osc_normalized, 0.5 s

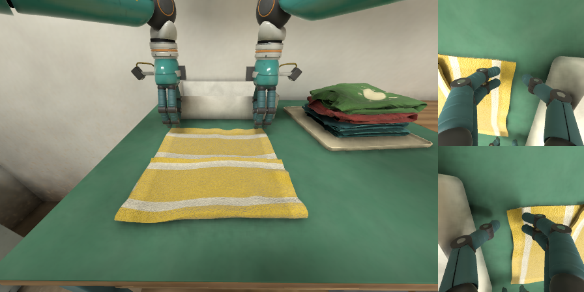R 574 -111 36, -8 0 -100, -100 -1 8, 36, tips 0 -27 145, 12 26 146, -12 26 147. L 576 124 38, -8 0 -100, 100 1 -8, 36, tips 0 27 145, 12 -26 146, -12 -26 146. Base. Head 0 36. Camera 194 0 216, 81 0 -58, 0 -100 0

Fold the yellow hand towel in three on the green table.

[0.004, -0.001, -0.026, 0.000, 0.000, 0.000, 0.43, 0.000, 0.000, 0.000, 0.000, 0.000, 0.000, 0.000, 0.000, 0.000, 0.010, 0.001, -0.027, 0.000, 0.000, 0.000, 0.43, 0.000, 0.000, 0.000, 0.000, 0.000, 0.000, 0.000, 0.000, 0.000, 0.000, 0.000, 0.000, 0.000, 0.000]
